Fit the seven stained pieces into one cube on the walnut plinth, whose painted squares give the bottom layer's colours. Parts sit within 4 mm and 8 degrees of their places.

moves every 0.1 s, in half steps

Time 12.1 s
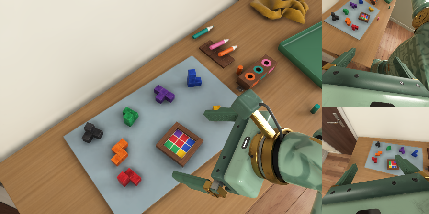C559 R510614296437567539548494588110e587630298 L455631215550567554579489440110e404645140

hold
B500497500
B501490500
R502500501 B501481500
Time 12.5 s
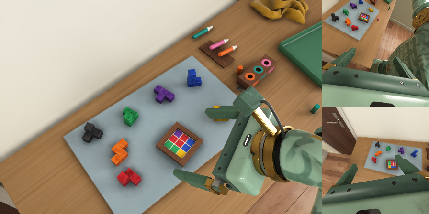C559 R510614297437567540548493587110e588630299 L455631216550567554579489440110e404645141

B502471500
B502463500
L504498502 B503456500
B503451500
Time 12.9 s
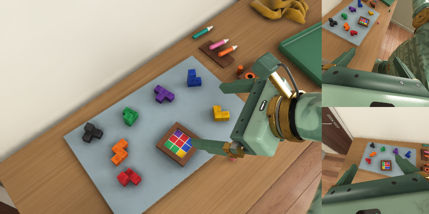C559 R519614312437567540548493587110e595630312 L464631231550567554579489440110e412645154

B503448500
B503446500
B504446500
B504448500
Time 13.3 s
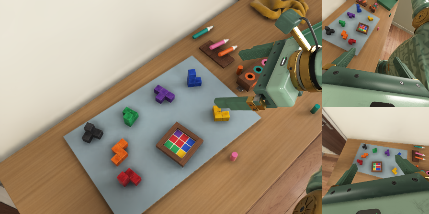C559 R531614332437567539548494588110e607630332 L476631252550567554579489440110e423645174

B503453500
B502459500
B502466500
B502474500
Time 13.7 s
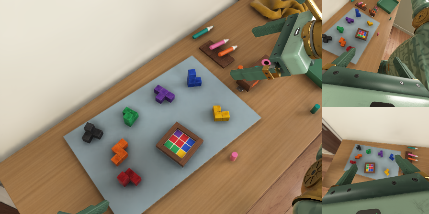C559 R539614347437567539548494588110e616630348 L485631266550568554579489440110e432645190

B501484500
B500493500
hold
hold
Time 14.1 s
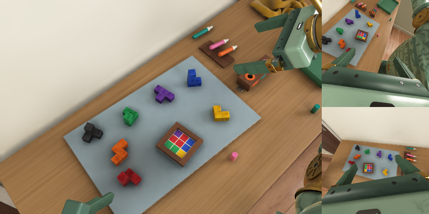C559 R541614349437567539548494588110e618630351 L486631268550567554579489440110e435645194

hold
hold
hold
hold
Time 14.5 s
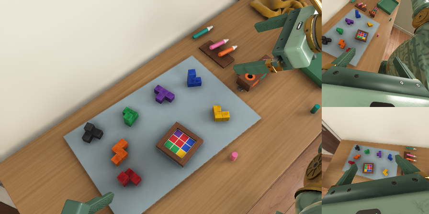C559 R541614349437567539548494588110e618630351 L486631268550567554579489440110e434645193

R478518502487508501460
R455538505475516503460
R441550506469520502460
R440550504469522502469
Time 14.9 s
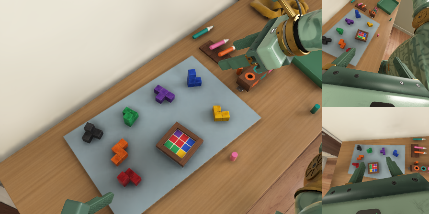C559 R531622350441573534558509581046e618627351 L486631268550567554579489440110e434645193

R440550499468522504500
R441550495469522502500
R442552494467524502500
R444552490467524502500
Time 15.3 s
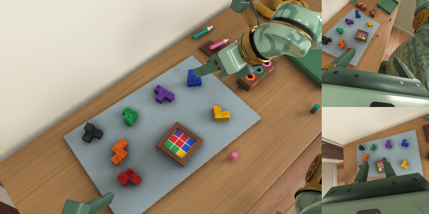C559 R519633350445580526570527566040e615616351 L486631268550567554579489440110e434645193

R445552486470524500500
R446552484470524499500
R447550481470524499500
R448552479470526499500
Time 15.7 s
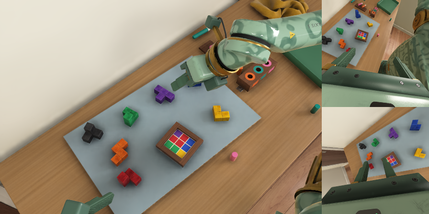C559 R507644346451585517581538545040e606605352 L486631268550567554579489440110e434645193

R450552475470526499500
R450552473471526497500
R451552471471526497500
R452552470472526495500
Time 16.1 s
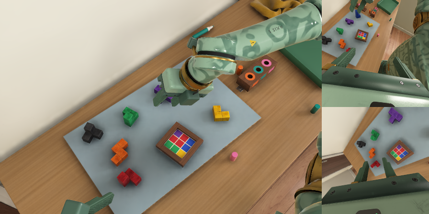C559 R497656341456589508589542519040e593598353 L486631268550568554579489440110e434645193

R455552467472528495500e430496508
R456552465473528493500e429506510
R457552463473528493500
R458552461473528491500
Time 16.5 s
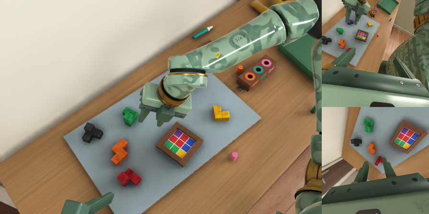C559 R488667334462592499592538493040e577598355 L486631268550568554579489440110e435645193

R459554457473528491500
R462554456476528490500
R464552457476528490500
R464552455476528490500
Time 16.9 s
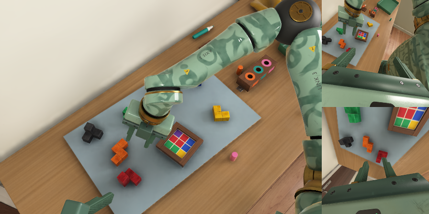C559 R479679325468594489591527467040e562601355 L486631268550568554579489440110e435645193

R465554453477528488500
R466554451477528486500
R468552450477530486500
R472552452477528486500e447546491
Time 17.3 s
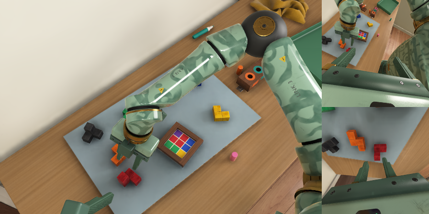C559 R472691315475595480583511445040e548608352 L486631268550567554579489440110e435645193

R477546460481524488500e461560499
R483536473485520489500e475560503
R491520485492512494500e488536502
Re497512501
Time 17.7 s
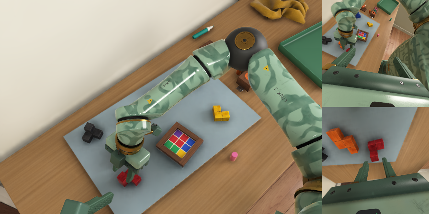C559 R469697310478594474576500435040e542618352 L486631268550567554579489440110e435645193

hold
R502498501
hold
hold
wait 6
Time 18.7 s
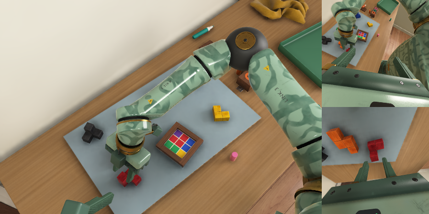C559 R469697310478594474576500435040e542618352 L486631268550567554579489440110e434645193

R506470502
R516442504
R539428511
R563432521e571472522
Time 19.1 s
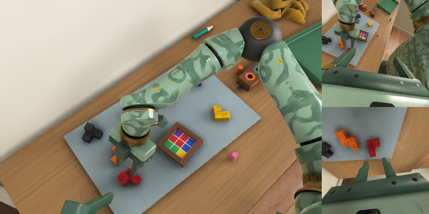C559 R474686312477594474576500435040e547613354 L485631268550567554579489440110e435645193

R579448528
R591468531e596478520
R597482533e601478513
R599490534e606494511
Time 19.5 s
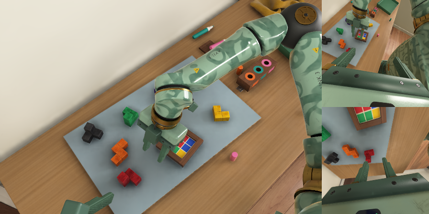C559 R493679319477594474576501435040e568608358 L486631268550567554579489440110e434645194

R600494535e611514509
R599496534e611528504
R586496527e596534498
R569496522
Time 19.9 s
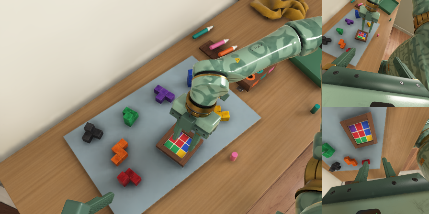C559 R512678325477594473576500435040e591613359 L486631268550567554579489440110e435645193

R540498512
hold
R502500501
hold
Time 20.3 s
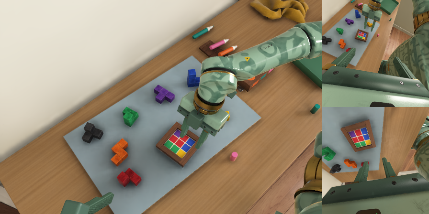C559 R515678326478594474576500435040e597616358 L486631268550567554579489440110e434645193

hold
hold
R502498501
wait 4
R503498503502502501500
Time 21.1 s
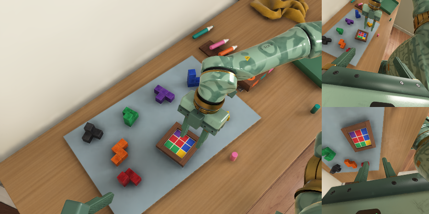C559 R516678326478594474576500435040e597616358 L486631268550567554579489440110e434645193

R504498510502506501500
R505498519500508500500
R506498526499512502500e518504494
R510498534499516502500e529504492
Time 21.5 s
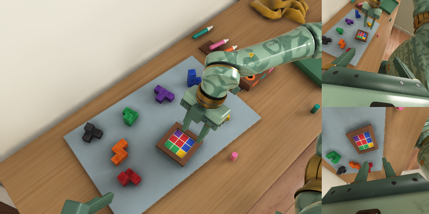C559 R517677331475594475571501430040e600617358 L486631268550567554579489440110e434645193

R512498539501518503500e532508491
R515500543498520504500e532516489
R515502543497522503500e539522490
R514504545496524505500e537534489
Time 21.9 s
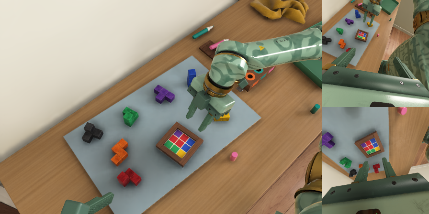C559 R520678340469593478560501420040e608620356 L486631268550567554579489440110e434645193

R513508542493524506500e536538487
R513512538491524507500e531546487
R507516531488524508500e525554491
R499522523486522507500e519552490
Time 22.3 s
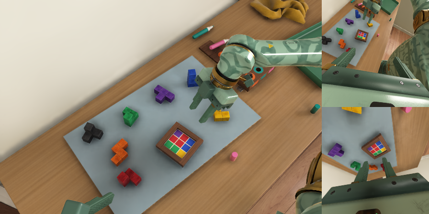C559 R521681348460589477545497411040e615630353 L486631268550567554579489440110e435645193

R490526513484518508500e507534494
R479526504482512508500e495574496 Le501500503
R469526492482508508500e481592499
R448532474479504509500e457604504
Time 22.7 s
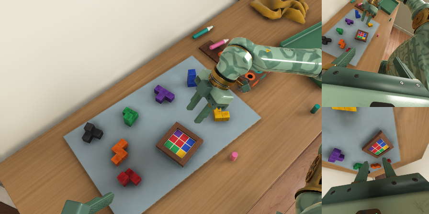C559 R517686348453583470537488408040e615642352 L486631268550567554579489440110e435645194

R430534460479498509500e442588509
R427524457484492507500e435562510
R427514451487488505500e428546512
R425506441490486503500e419538512
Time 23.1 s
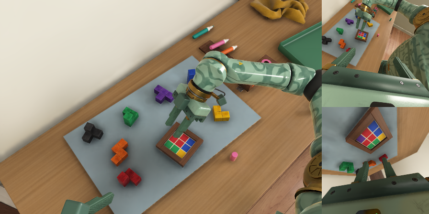C559 R503691340452577458543479412040e601657354 L486631268550567554579489440110e435645194

R424502437495482502500e412526514
R424498437500480500500e410510513
R431494437504480500500e411498511
R437492437509478499500e410486509
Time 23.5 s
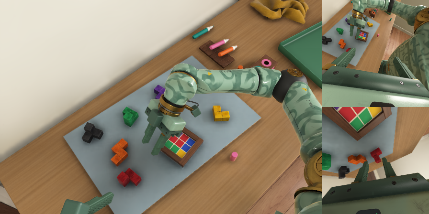C559 R485691324460577451557479420040e581660357 L486631268550567554579489440110e435645194

R444492442512478496500e411476507
R450490449517480496500e414466504
R457490457519482497500e424462501
R464490466521482496500e432458498
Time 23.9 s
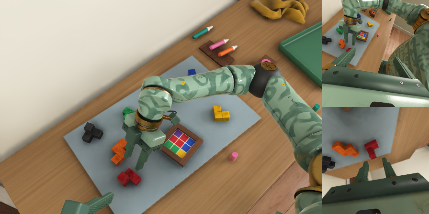C559 R475689314470584456568486428040e563654358 L486631268550567554579489440110e435645194

R470492473521484496500e437454496
R475492481521488496500e448454496
R479494487520490498500e457458495
R483492493518492499500e464462494
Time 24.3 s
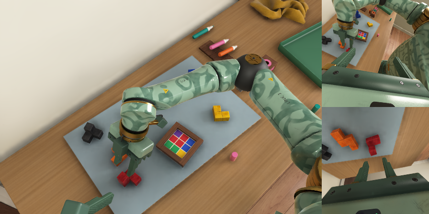C559 R470688310476591467574495433040e551644357 L486631268550567554579489440110e435645194

R487492495516494498500e471468492
R493494497512496498500e479474494
R494496498509496499500e484482496
hold
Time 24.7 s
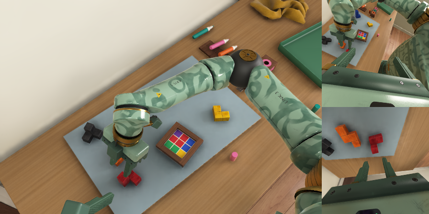C559 R468687310478594474576500435040e546639355 L486631268550567554579489440110e435645194

R500500500503500499500
hold
R500498500
R500498500
R500502500
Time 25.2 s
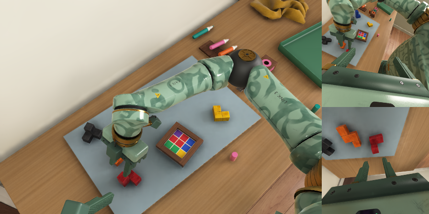C559 R468687310478594474576500435040e546638355 L486631268550567554579489440110e434645194

R503520499
R503540497
R503554497500498500500
R502560494
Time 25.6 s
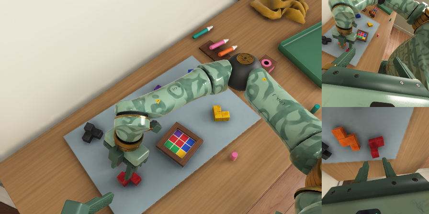C559 R468695309478594474576500435040e546642355 L486631268550567554579489440110e434645194

R500554496
R498544495
R498532495
R500522496
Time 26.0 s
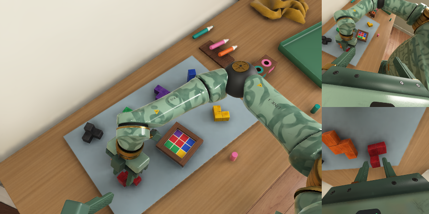C559 R468705308478594474577500436040e545648354 L486631268550567554579489440110e434645194

R499510497
hold
hold
hold
hold
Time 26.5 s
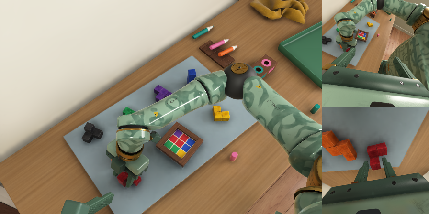C559 R467706308478594474577500436040e545648353 L486631268550567554579489440110e434645194

R502500501501500498482
hold
hold
hold
R501490498
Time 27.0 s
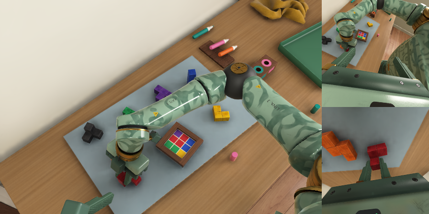C559 R468706308479594474577500436024e545648353 L486631268550567554579489440110e434645194

R501478498499500502500
R507460505
R518446514
R520450515
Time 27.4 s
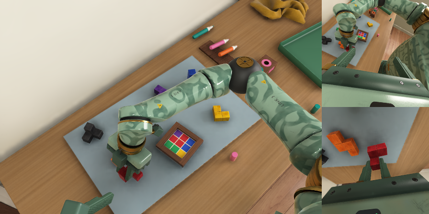C559 R470697310478594474576500436024e547645355 L486631268550567554579489440110e434645194

R510474508
hold
hold
hold
hold
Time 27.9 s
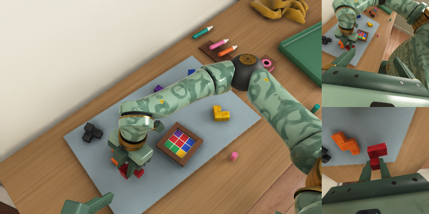C559 R470696311478594474577500436024e548643356 L486631268550567554579489440110e434645194

R507500505506486502500
R513500510512472503500
R517498511514464503500
R518498509514464503500
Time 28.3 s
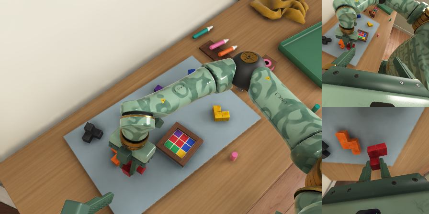C559 R472696312481595477586505450024e549641356 L486631268550567554579489440110e434645194

R519498512514464503500
R517498511513466501500e505476504
R517498511513466501500
R517498511513464501500
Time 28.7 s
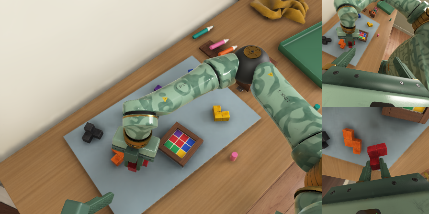C559 R476696315484597482596511474024e550637357 L486631268550567554579489440110e435645194

R519498512513464501500
R521498513511464500500
R519496512511464500500
R519498512511464500500
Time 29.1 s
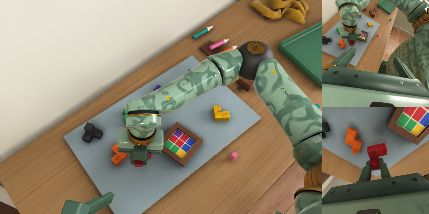C559 R480695318488598486599512502024e551634358 L486631268550567554579489440110e435645194

R519496512511464500500
R519498512509464499500
R519498512510464497500
R519498512510464497500
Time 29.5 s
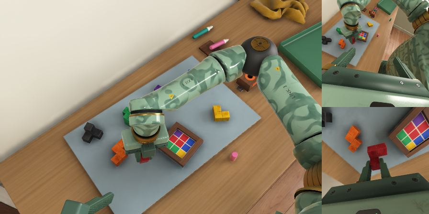C559 R483695320491599490596511526024e553631358 L486631268550567554579489440110e435645194

R519496512510464497500
R519498512510464497500
R519498512508464497500
R519498512508464497500
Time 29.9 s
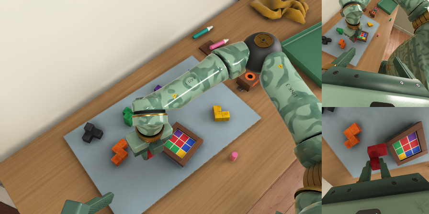C559 R488695323496600496584506554024e554628359 L486631268550567554579489440110e435645194

R519498512508464497500
R518498514508464497500
R519498512507462494500
R521498513507462494500
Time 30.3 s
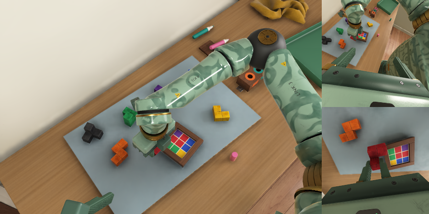C559 R491695326499600500566500575024e555625359 L486631268550567554579489440110e435645194

R519498512505464493500
R519498512505464493500
R519498512505464493500
R519500512505464493500
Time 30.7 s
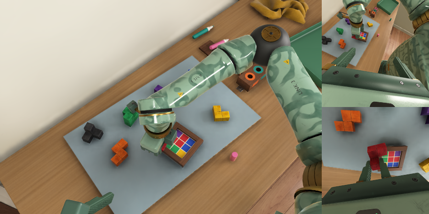C559 R495695329503600505543494590024e557622359 L486631268550567554579489440110e435645194

R519498512505464493500e503478497
R519500512505464493500e503478497
R519498512506464492500e504486500
R519500512504464491500e503490499
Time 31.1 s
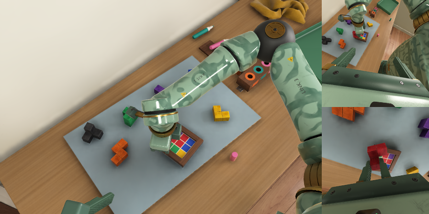C559 R499695332507599510516489598024e558619359 L486631268550567554579489440110e435645193

R518500514504464491500
R519500512504464491500
R520500510502464490500
R519500512502464490500
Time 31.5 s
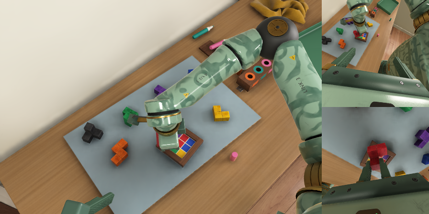C559 R503695335511598514489487599024e558616358 L486631268550567554579489440110e435645193

R518502514502464490500
R518500514502464490500
R519500512501464487500
R520502510501464487500
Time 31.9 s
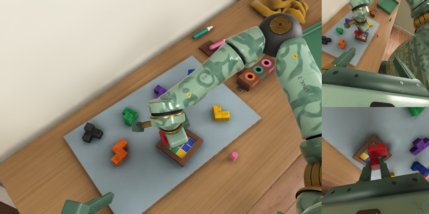C559 R507695338514597518462488592024e559614358 L486631268550567554579489440110e435645193

R517504511501464487500
R517504511501466487500
R517504511499466487500
R517504511499466487500
